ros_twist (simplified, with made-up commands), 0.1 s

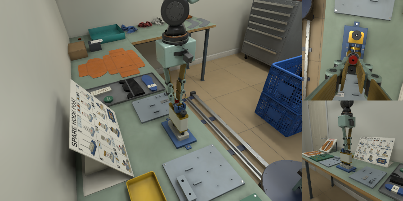R 721 -367 189, 0 0 -100, 100 0 0, 21. Base. Camera 998 182 647, -23 -76 -61, -93 35 -8

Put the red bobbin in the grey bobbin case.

twist: {linear: {x: 0.000, y: 0.000, z: -0.010}, angular: {x: 0.00, y: 0.00, z: 0.00}}
gripper: {position: 0.014}
cmd_vel: {linear: {x: 0.000, y: 0.000}, angular: {z: 0.00}}
